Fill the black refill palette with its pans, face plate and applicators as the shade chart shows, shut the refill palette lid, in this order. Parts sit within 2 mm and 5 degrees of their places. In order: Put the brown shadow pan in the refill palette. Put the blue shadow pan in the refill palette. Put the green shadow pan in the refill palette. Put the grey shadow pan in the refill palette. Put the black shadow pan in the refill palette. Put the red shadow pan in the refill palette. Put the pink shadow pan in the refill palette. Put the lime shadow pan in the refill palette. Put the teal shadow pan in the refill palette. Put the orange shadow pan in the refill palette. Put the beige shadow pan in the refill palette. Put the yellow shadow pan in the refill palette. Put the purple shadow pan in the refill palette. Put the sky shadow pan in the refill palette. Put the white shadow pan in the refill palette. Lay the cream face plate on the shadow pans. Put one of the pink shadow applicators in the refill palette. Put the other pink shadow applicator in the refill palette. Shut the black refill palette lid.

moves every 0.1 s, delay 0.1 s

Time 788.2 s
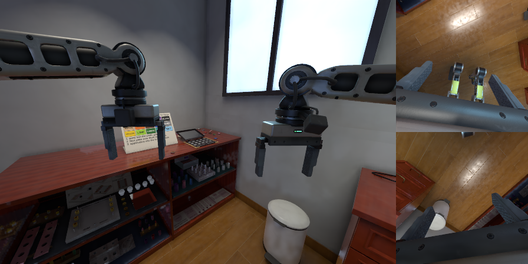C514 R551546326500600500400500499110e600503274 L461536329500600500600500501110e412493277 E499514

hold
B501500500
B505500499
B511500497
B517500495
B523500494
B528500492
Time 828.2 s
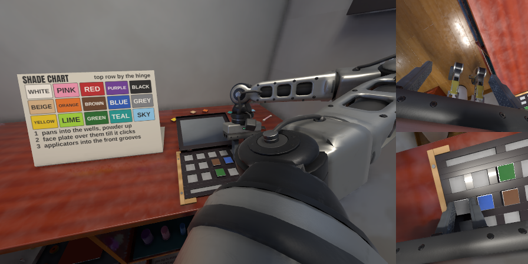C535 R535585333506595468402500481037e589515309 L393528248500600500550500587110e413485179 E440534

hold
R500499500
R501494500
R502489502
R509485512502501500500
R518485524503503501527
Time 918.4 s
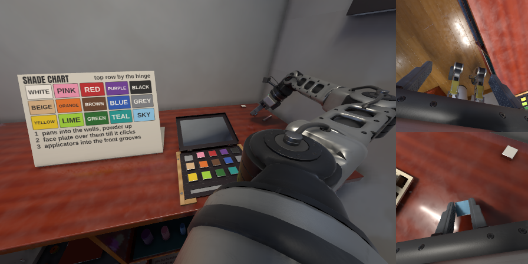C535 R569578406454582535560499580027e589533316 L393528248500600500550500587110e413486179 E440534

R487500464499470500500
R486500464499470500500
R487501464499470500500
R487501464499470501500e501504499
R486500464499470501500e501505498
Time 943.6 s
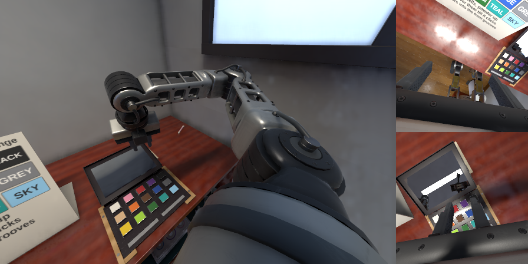C535 R453572335481592535588500548033e525527353 L393528248500600500550500587110e412486180 E440534

B500500521
R499500499 L499500499 B500500533
B500500544
R499500500 L500500499 B500500553
L500500499 B500500561
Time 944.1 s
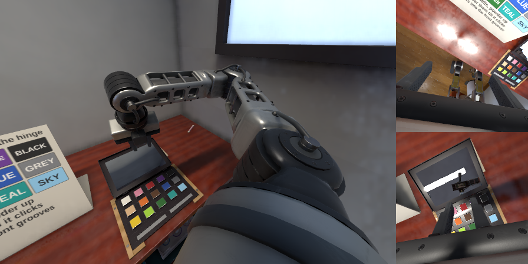C535 R453572334481592534588500548033e524527353 L393528248500600500550500587110e412486180 E440534

B500500568
L500500499 B500500573
R499499499 B500500575
B500500576
R500500500 B500500576
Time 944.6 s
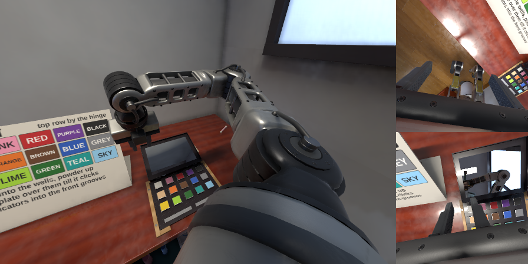C535 R452572335482592534588500548033e524527353 L393528247500600500550500587110e412486179 E440534

B500500573
B500500568
B500500562
B500500555
B500500545
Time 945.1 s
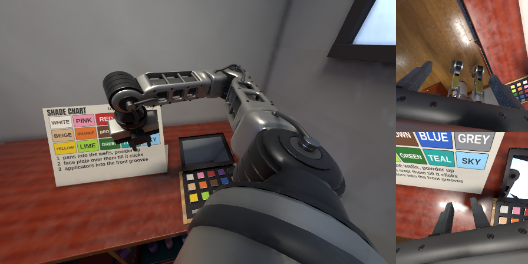C535 R452572335482592535588500548033e524527353 L393528247500600500550500587110e412486179 E440534

R501500500 B500500535
L500500501 B500500524
B500500512
R501500501 L501500502
hold
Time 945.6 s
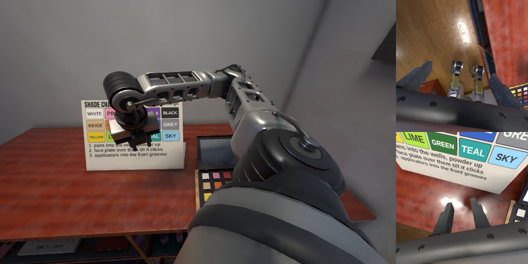C535 R453572335482592535588500548033e524527353 L393528248500600500550500587110e412486179 E440534

hold
hold
R501500500
R506501501499501500500
R513503503498502499500
R525506506496503498500
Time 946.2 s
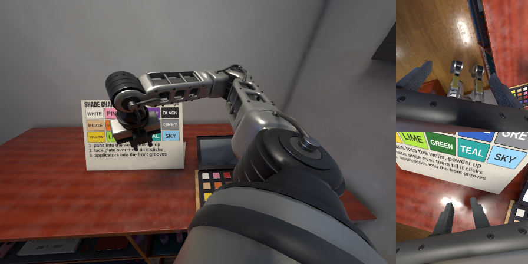C535 R454572335482592534588500547033e526527353 L393528248500600500550500587110e413486180 E440534

R536508509495504497535
R545509511493506497500
R549510512492507496500
R550511513492507496500
R549511516493506497500
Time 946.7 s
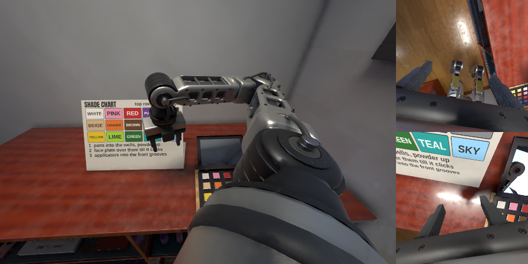C535 R474576340489596525592500539068e548532349 L393528248500600500550500587110e412486180 E440534

R547512520493506497500
R545512525492507497500
R540512530492507497500e529509477
R536512535492506497500e518508484
R530511539492506497500
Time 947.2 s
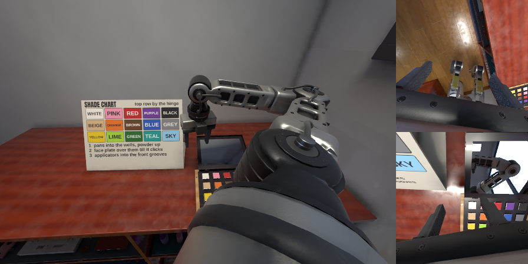C535 R499583352496599511596500527068e572538336 L393528248500600500550500587110e412486180 E440534

R526511542492507498500
R522511545493507498500
R518510547493506498500
R515511547493506498500
R514512546493506499500
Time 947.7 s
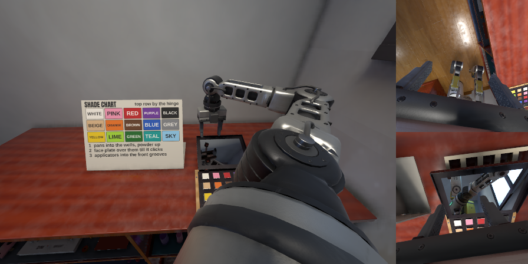C535 R513589375500600496599500516068e572537336 L393528248500600500550500587110e412486180 E440534

R513515541494506499500
R510517534495505499500
R505516521496503499500
R501514509498502499500
R499508503
